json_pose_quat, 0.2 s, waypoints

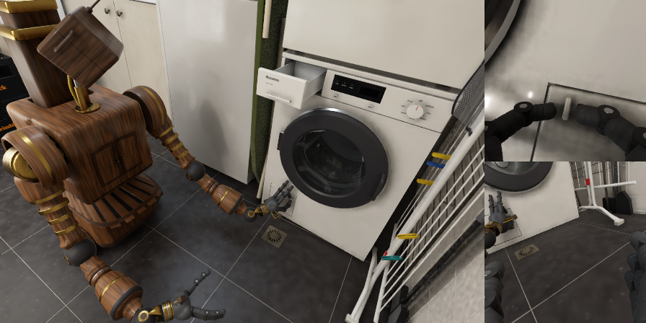R 672 -86 184, 53 85 -7, 83 -53 -16, 126, tips 0 -75 145, 23 74 147, 0 74 147, -23 74 147. L 705 521 175, 55 82 12, 15 5 -99, 16, tips 0 18 129, 23 -102 129, 0 -16 130, -23 -103 129. Camera 962 -430 1133, -40 68 -61, 84 54 5
{"right": {"position": [0.672, -0.086, 0.184], "rotation": [0.376, -0.666, -0.304, -0.569], "gripper": 0.126, "thumb": [0.000, -0.075, 0.145], "index": [0.023, 0.074, 0.147], "middle": [0.000, 0.074, 0.147], "ring": [-0.023, 0.074, 0.147]}, "left": {"position": [0.705, 0.521, 0.175], "rotation": [0.706, -0.642, 0.163, -0.251], "gripper": 0.016, "thumb": [0.000, 0.018, 0.129], "index": [0.023, -0.102, 0.129], "middle": [0.000, -0.016, 0.130], "ring": [-0.023, -0.103, 0.129]}}

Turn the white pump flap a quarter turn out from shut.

{"left": {"position": [0.706, 0.530, 0.174], "rotation": [0.704, -0.644, 0.162, -0.251], "gripper": 0.003, "thumb": [0.000, 0.012, 0.129], "index": [0.023, -0.101, 0.130], "middle": [0.000, -0.008, 0.131], "ring": [-0.023, -0.102, 0.129]}}
